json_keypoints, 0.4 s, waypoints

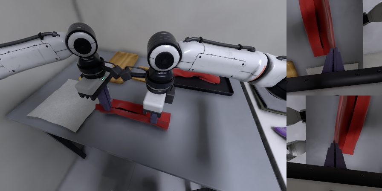R 370 -40 91, 0 0 -100, 96 -29 0, 2. L 426 141 91, 0 0 -100, -95 30 0, 2. Base. Head 0 48. Camera 149 0 466, 67 0 -74, 0 -100 0
{"right": {"points": [370.5, -39.7, 211.5, 359.7, -36.8, 91.5, 380.8, -43.2, 91.5]}, "left": {"points": [426.9, 141.0, 210.7, 415.8, 143.9, 90.8, 436.8, 137.3, 90.7]}, "base": [0.0, 0.0, 0.000], "head": [-0.001, 0.839]}

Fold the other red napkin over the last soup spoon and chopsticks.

{"right": {"points": [408.5, -49.8, 221.5, 399.2, -46.7, 101.3, 421.2, -53.4, 101.7]}, "left": {"points": [466.3, 131.1, 220.7, 455.4, 134.0, 100.7, 477.3, 127.1, 100.7]}}
